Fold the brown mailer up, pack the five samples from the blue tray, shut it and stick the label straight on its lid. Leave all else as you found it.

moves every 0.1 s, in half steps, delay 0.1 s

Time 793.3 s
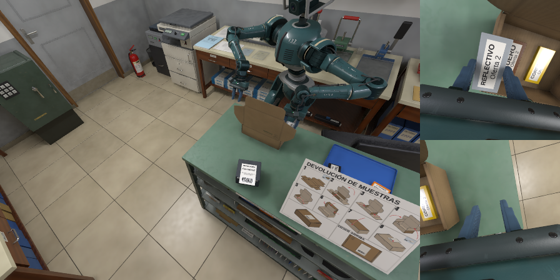C550 R523699501479594473420500560036e523632589 L589705442490598486419500559049e668643437

L432552542
L461580525
L485596508
L500580500
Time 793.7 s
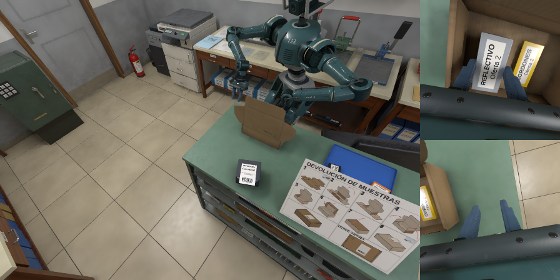C550 R523699501479594472420500560036e523632589 L580721448490598486420500559049e652641432

L502550498500500500514
L500522498
hold
hold
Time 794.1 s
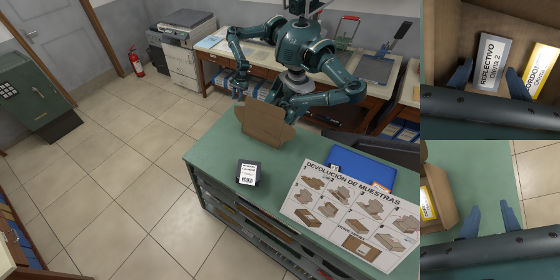C550 R523699501479594472420500560036e523632589 L580727448490599486420500559063e649642432

L502500500
hold
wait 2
L500454500
L502410498
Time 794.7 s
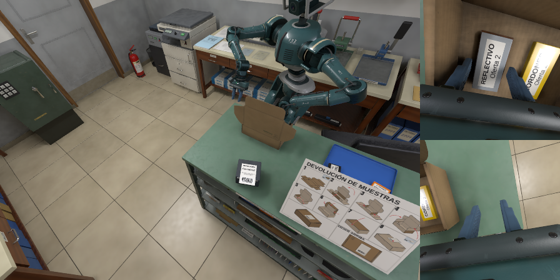C550 R523699501479594473420500560036e523632589 L580724448490599486420500560063e651642432

L509392495
L522404487500498500500
R500500500 L551438466498486500500
L579474447496472500500e593526533
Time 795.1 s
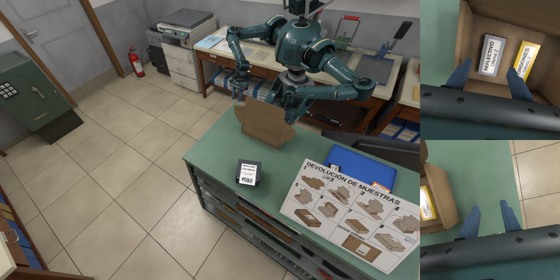C550 R523699501479594472420500560036e523632589 L585705444490598485417500556063e663642435

L594496437494466499500e599536544
L594502437494466499503
L592504437494466499500
L593506435494466499500
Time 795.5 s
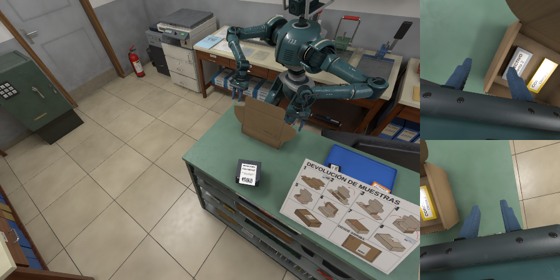C550 R523699501479594472420500560036e523632589 L605705431494598479406502534066e683648445

L587506430494466499500e560520550
L582504423494466499500e540516539
L576506419494466499500e527512529
L575506414494466499503e519510523
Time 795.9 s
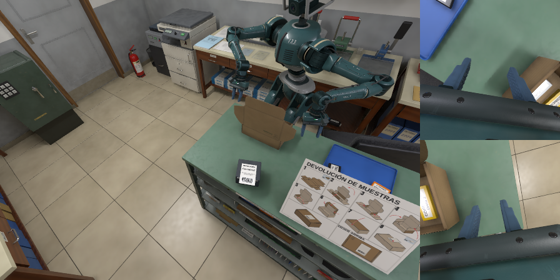C550 R523699501479594472420500560036e523632589 L621705418500597475401503512066e693652455

L573506414494466499500
L573506416494466499500
L573506416494466499500
L573504416494466499500e495504495
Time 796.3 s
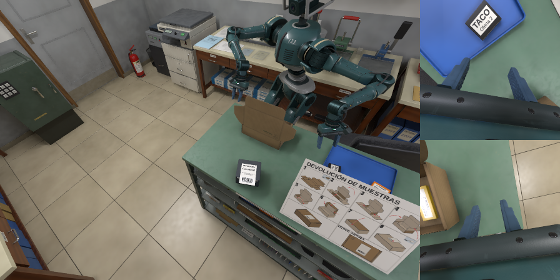C550 R523699501479594472420500560036e523632589 L637707400507596472401503487069e696652457

L576502419494466499500e495506495
L578500421494466499500e493504493
L580498423494466499500e489498489
L580498423494466499500e486498486
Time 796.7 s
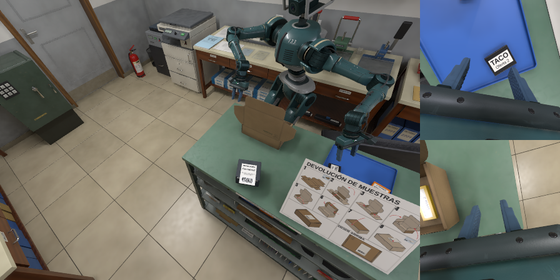C550 R523699501479594472420500560036e523632589 L654707383515595472408503462069e694653455

L582498423492466499500
L582498423492466499500
L582496423494466499500
L575496429494470499500
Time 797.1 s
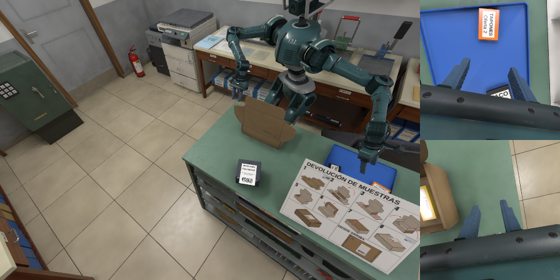C550 R523699501479594472420500560036e523632589 L674707365523593473422501437069e688651450

L546496455494482497500
hold
L498498498498500500500
hold
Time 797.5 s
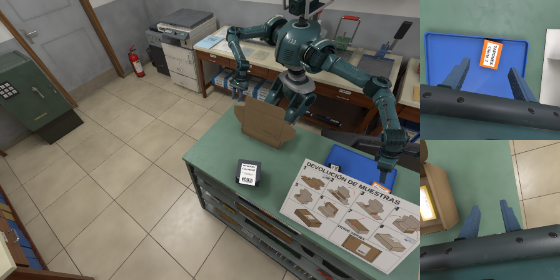C550 R523699501479594472420500560036e523632589 L680706359526593473427500431069e685650447

hold
hold
hold
L508534487500500500503
L515570476
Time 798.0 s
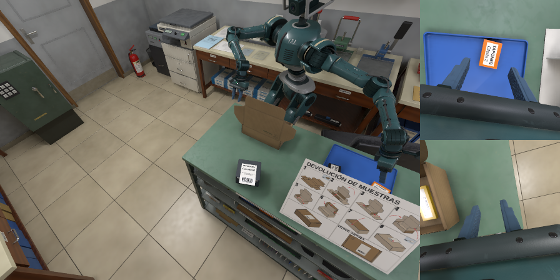C550 R523699501479594472420500560036e523632589 L680707359525593473427500431069e683650446

L515586476e460510477
L508582487e461506475
L503564494e464492480
L500542496e464478481
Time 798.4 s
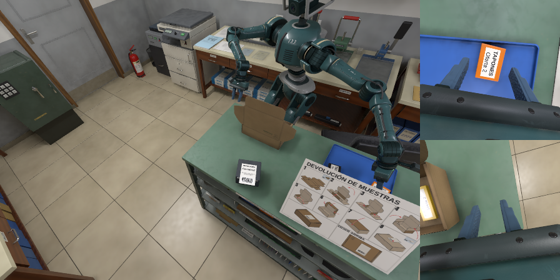C550 R523699501479594472420500560036e523632589 L683725355526593473427500431072e675650441

L500522498e472482484
hold
L500500502500500500500
L500500502500500500497
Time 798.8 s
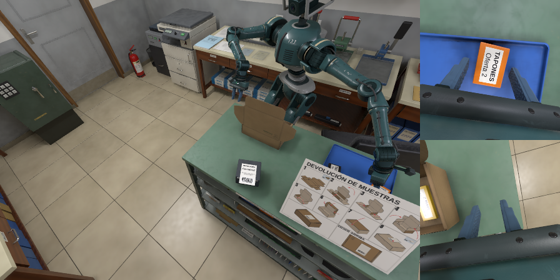C550 R523699501479594472420500560036e523632589 L683729355525593473427500431072e672648439

hold
hold
hold
hold
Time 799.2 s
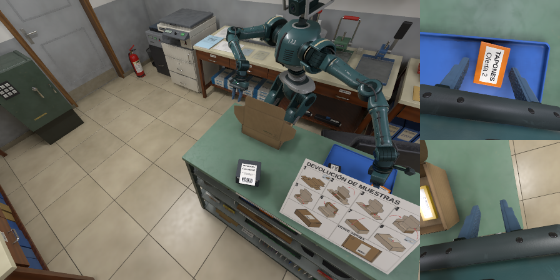C550 R523699501479594472420500560036e523632589 L683729355526593473427500431072e672648439

hold
L500500500500500500497
hold
L500500500500500500497
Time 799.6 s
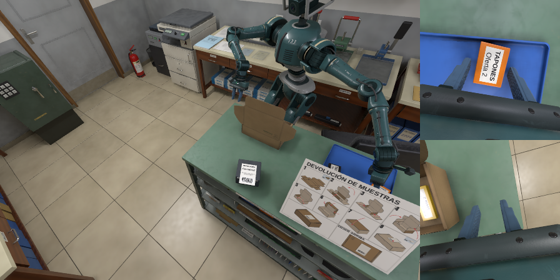C550 R523699501479594472420500560036e523632589 L683729355526593473427500431063e672648439

hold
L500500500500500500497
hold
L500500500500500500497
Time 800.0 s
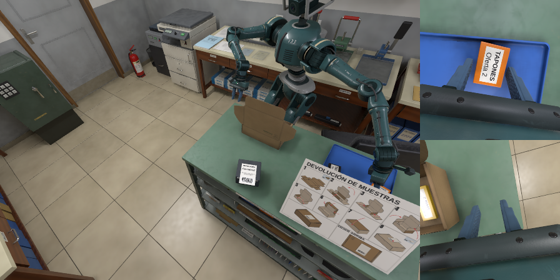C550 R523699501479594472420500560036e523632589 L683729355526593473427500431057e672648439

hold
L500500500500500500497
hold
L500500500500500500497
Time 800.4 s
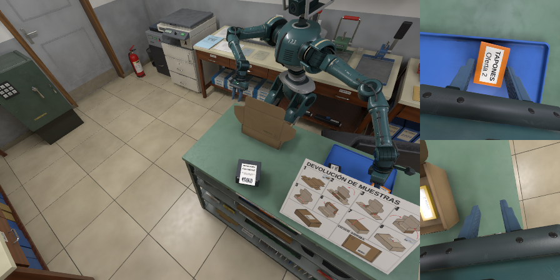C550 R523699501479594472420500560036e523632589 L683729355526593473427500431051e672648439

hold
L500500500500500500497
hold
L500500500500500500497
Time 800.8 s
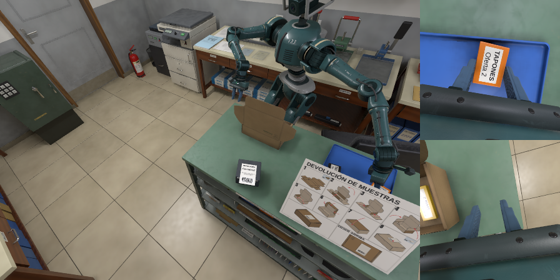C550 R523699501479594472420500560036e523632589 L683729355526593473427500431049e672648439

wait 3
L495480505
L491456509
L493442511
L477450523500506500500
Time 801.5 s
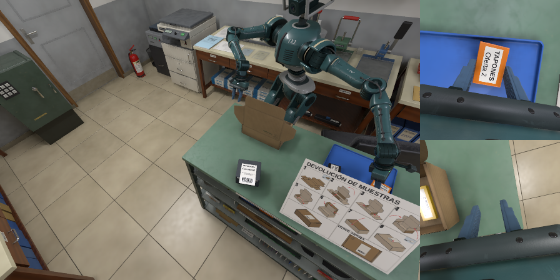C550 R523699501479594472420500560036e523632589 L682721357525593473427500431049e678647442

L452462547502516500500
L434468564500526500500e561502544
L425472573500530500500e553504543
L422476575500532500500e542502537
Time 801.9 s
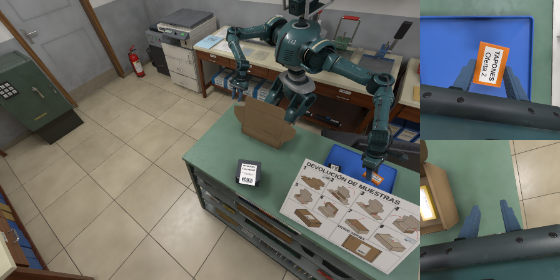C550 R523699501479594472420500560036e523632589 L669713368521593468417500444049e691647451

L422480575502532500500e533496530
L422482575502532500500e523496523
L422484577502532500500e520498521
L422484577502534500500e516500518
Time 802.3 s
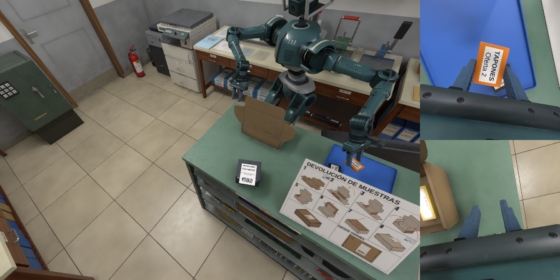C550 R523699501479594472420500560036e523632589 L653708384513592464406500465049e696647457

L426490582502534500500
L424494581502534500500
L425496584502532500500
L427496584502532500500e496502498
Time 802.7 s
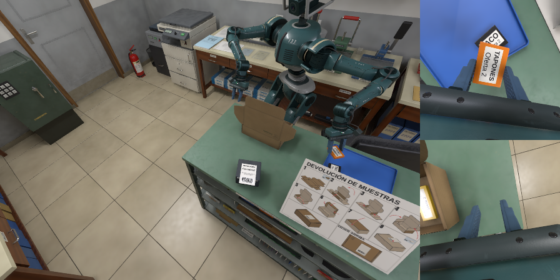C550 R523699501479594473420500560036e523632589 L635706403504592462400500491049e698646459

L427498584502532500500
L427498584502534500500
L428496582502534500500
L424496579502532500500e473502471
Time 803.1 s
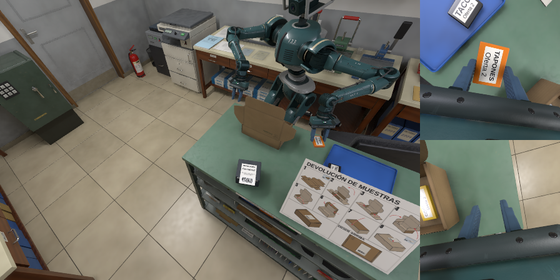C550 R523699501479594472420500560036e523632589 L621705418495593462401500513049e696645456

L420498575500532500500
L417498570500532500500
L413500568502532500500
L412500564502532500500
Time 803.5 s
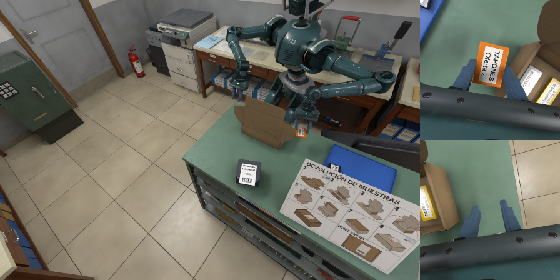C550 R523699501479594472420500560036e523632589 L601705435486593465408500539049e685644446

L412500564500534500500
L412500562500532500500
L410498562500528500500
L410498562500520500500
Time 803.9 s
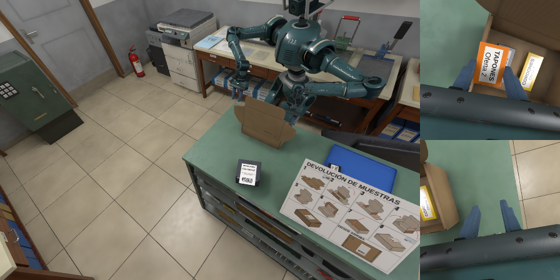C550 R523699501479594472420500560036e523632589 L582705448479593469418501558049e664643435

L412500562
Re500500500 L416510558e373488482
L423526555
L441552541
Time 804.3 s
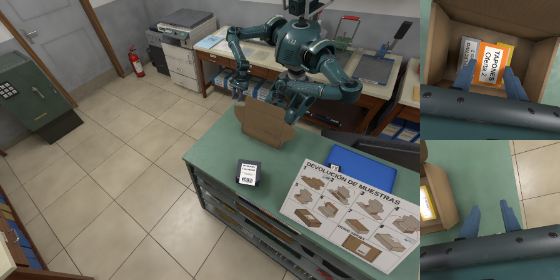C550 R523699501479594472420500560036e523632589 L564709460478593469420501559049e637641431

L469582522
L491586505
L502564498
L502534498502500500514
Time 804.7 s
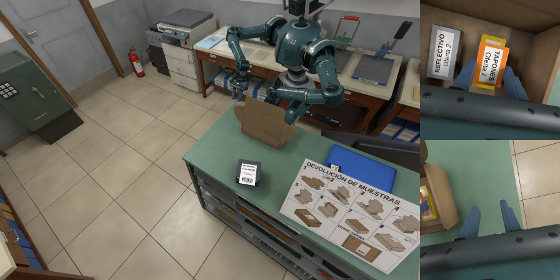C550 R523699501479594472420500560036e523632589 L562724461478593470419500559049e628647432

L502514500
hold
hold
hold
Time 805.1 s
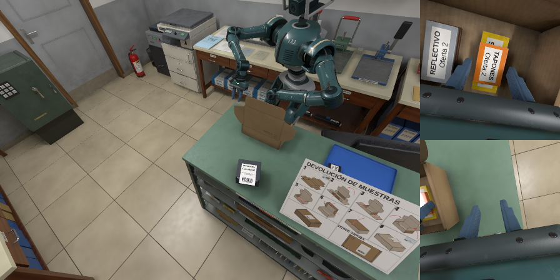C550 R523699501479594472420500560036e523632589 L562725461478593470419500559063e628648432

hold
L500454500e508476497
L502408498
L513398492500494502500
L530418482502486500500
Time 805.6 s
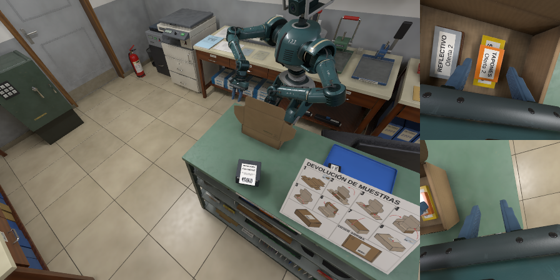C550 R523699501479594472420500560036e523632589 L562713461478593470419500559063e632642431

L546452467504476500500
L560482457504468500503
L568498454504464500500
L568502454506462501505
